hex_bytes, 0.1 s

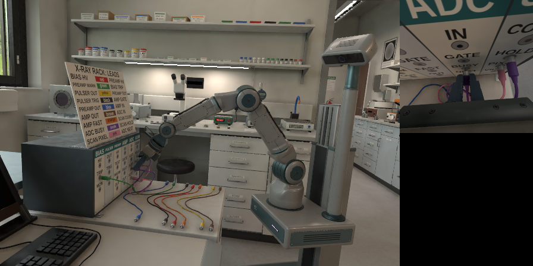R -258 343 1177, -60 80 8, 14 1 99, 12. Base. Camera 439, 1 15 99, 100 -6 0

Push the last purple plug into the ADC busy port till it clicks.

830801823800800800FF17FD800803
